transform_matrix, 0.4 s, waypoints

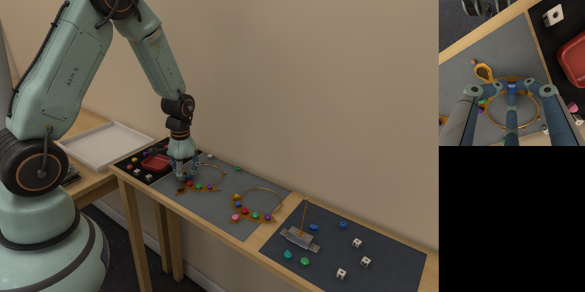R 354 140 19, 1 -1 -100, 54 84 0, 16, tips 0 -17 146, 14 8 146, -12 7 146. Camera 93 -640 608, 39 77 -50, 89 -45 0
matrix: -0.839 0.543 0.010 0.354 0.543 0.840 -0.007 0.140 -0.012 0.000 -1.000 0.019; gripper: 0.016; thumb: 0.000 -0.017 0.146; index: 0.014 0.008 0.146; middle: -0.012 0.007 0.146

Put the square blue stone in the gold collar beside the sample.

matrix: -0.840 0.543 0.010 0.354 0.543 0.840 -0.007 0.140 -0.012 0.000 -1.000 0.015; gripper: 0.000; thumb: 0.001 -0.008 0.142; index: 0.005 0.001 0.140; middle: -0.005 0.002 0.142
